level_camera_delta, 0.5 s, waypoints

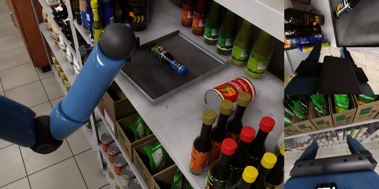R -17 758 140, 63 65 41, 50 6 -86, 94. L -59 454 679, -2 59 81, 0 81 -59, 64. Camera 1775, -1 69 72, 100 1 0

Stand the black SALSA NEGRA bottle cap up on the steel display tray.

R500500500 L598517516483536575500
